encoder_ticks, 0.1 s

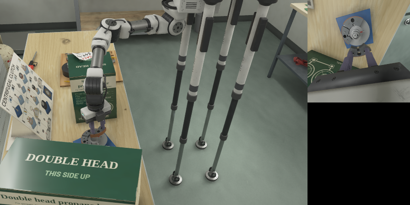R joints -20 97 -103 67 -79 81 145, 628 508 168, 0 0 -100, -86 -50 0, 36. Torso joints 676. Base. Camera 556 1378 1035, -14 -76 -64, -99 13 6
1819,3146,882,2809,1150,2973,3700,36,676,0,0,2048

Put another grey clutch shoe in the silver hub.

1816,3116,862,2805,1129,2941,3698,25,677,0,0,2048
